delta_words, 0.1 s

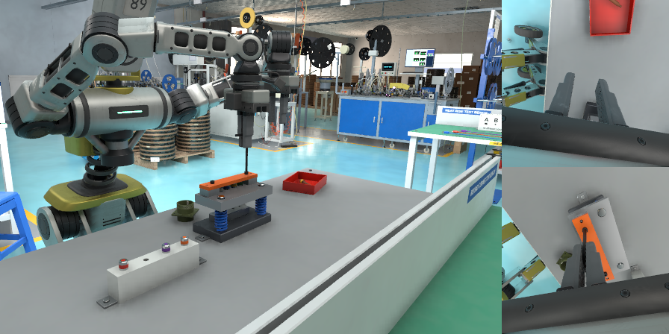R -10 153 870, 0 100 0, 62 0 -78, 5. L 78 122 1092, 0 100 0, 75 0 -66, 30. Base. Camera 1143, 1 24 97, 100 -2 0

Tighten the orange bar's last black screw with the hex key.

R up 7 away 1 cw 11 close 5 L right 0 B500500500
